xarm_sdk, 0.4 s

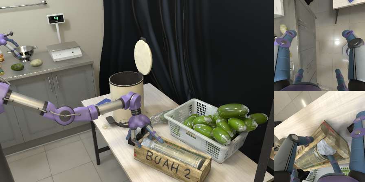R 618 -716 837, -10 -35 -93, 100 -4 -9, 79, tips 0 -40 179, 142 0 161, 0 59 179, -144 0 159. L 431 401 1232, 37 13 -92, 31 -95 -2, 195, tips 0 110 179, 110 0 179, 0 -110 179, -110 0 179. Camera -307 -1477 1812, 67 58 -46, 64 -77 -4
right.set_servo_cartesian([617.9, -715.6, 836.6, -174.3, 20.6, 89.9])
right.set_gripper_position(344)
right.move_thumb(0.0, -40.1, 178.6)
right.move_index(142.3, 0.0, 160.9)
right.move_middle(-0.3, 58.6, 179.1)
right.move_ring(-144.5, 0.1, 159.0)
left.set_servo_cartesian([431.3, 400.8, 1231.8, -178.9, -23.1, 17.4])
left.set_gripper_position(850)
left.move_thumb(0.0, 109.8, 178.8)
left.move_index(109.9, 0.0, 178.8)
left.move_middle(0.0, -109.9, 178.8)
left.move_ring(-109.9, 0.0, 178.8)

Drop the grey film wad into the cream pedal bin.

right.set_servo_cartesian([622.0, -718.8, 837.7, -173.4, 21.6, 94.0])
right.set_gripper_position(247)
right.move_thumb(0.0, -34.8, 178.7)
right.move_index(146.3, 0.0, 157.9)
right.move_middle(0.3, 40.2, 179.1)
right.move_ring(-146.4, 0.0, 157.1)
